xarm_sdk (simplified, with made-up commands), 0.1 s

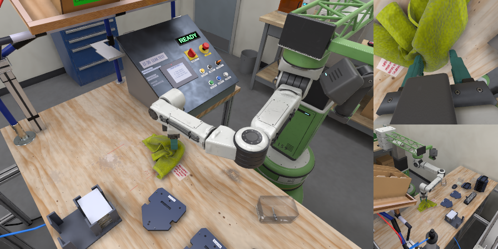R 706 -265 966, 0 0 -100, -66 -75 0, 54. Camera 1117 239 1701, -50 -52 -70, -73 69 1
arm.set_servo_cartesian([705.9, -264.9, 965.9, -179.9, 0.0, -41.3])
arm.set_gripper_position(491)

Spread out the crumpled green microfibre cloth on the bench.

arm.set_servo_cartesian([708.1, -265.4, 1010.5, -180.0, 0.0, -41.8])
arm.set_gripper_position(401)
